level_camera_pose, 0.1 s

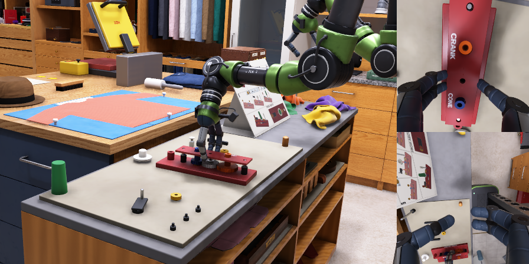R 384 156 1628, 5 100 -3, 88 -6 -47, 25, tips 0 -22 129, 12 21 131, -12 21 131. L 49 407 1248, 5 100 2, -42 4 -91, 48, tips 0 32 145, 12 -33 147, -12 -33 146. Base. Camera 480, 1 27 96, 100 -5 0
R596539657505600497588494453025t500500500i500500500m500500500 L512602562505600502458504409048t500500500i500500500m500500500 B500500500

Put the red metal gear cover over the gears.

Rm500499500 L512602562505600502458504409033t500480494i500518496m500518496
